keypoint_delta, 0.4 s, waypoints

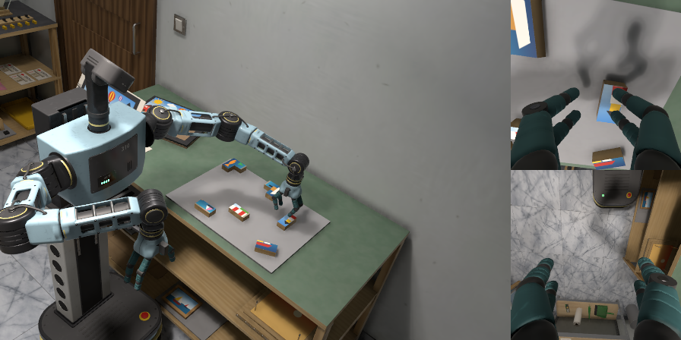R -136 1011 864, 0 100 0, 57 0 82, 112, tips 19 -66 131, 19 66 131, -19 66 131, -19 -66 131. L 305 1237 1430, -4 100 -2, 85 2 -53, 44, tips 18 30 131, 19 -30 131, -19 -30 131, -19 30 131. Base. Camera 1301, 9 59 80, 99 -15 0

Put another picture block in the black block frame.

R500500500499500500499500500 L517506476500500492504501513t500499500i500500500m500500500r500500500
